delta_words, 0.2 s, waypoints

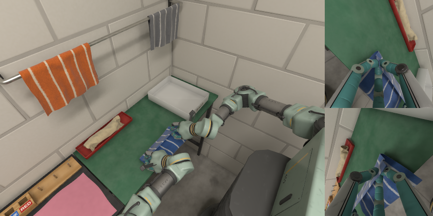R 37 746 554, -59 67 46, 52 75 -41, 0, tips 0 -8 147, 6 3 148, -3 3 145. L -89 748 396, -59 67 46, -52 -75 42, 0, tips 0 8 148, 6 -4 147, -5 -4 148. Base. Camera 1625, -2 72 70, 100 3 0

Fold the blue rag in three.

R right 13 down 17 near 9 tipaway 2 tipleft 3 open 49t500533475i461478459m534480465 L right 12 down 18 near 10 tipaway 2 tipleft 3 open 51t500466474i460523459m538523460 B500500500
